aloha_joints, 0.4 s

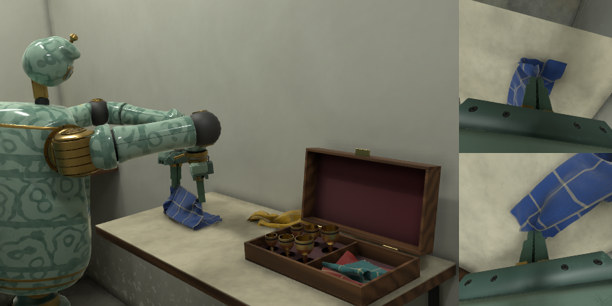R joints 105 20 -103 89 121 -94 125, 525 -71 86, 1 -1 -100, 46 89 0, 1. L joints 105 22 -101 82 131 -101 2, 535 100 99, -11 0 -99, 99 3 -11, 2. Torso joints 260. Base. Camera -373 -1504 586, 57 80 -21, 80 -59 -8
[1.824, 0.382, -1.767, 1.436, 2.288, -1.759, 0.035, 0.01, 1.827, 0.347, -1.801, 1.557, 2.110, -1.636, 2.173, 0.01, 0.260, 0.000, 0.000, 0.000]

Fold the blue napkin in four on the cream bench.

[1.776, 0.331, -1.760, 1.293, 2.303, -1.782, -0.046, 0.00, 1.790, 0.324, -1.799, 1.481, 2.085, -1.623, 2.121, 0.00, 0.260, 0.000, 0.000, 0.000]
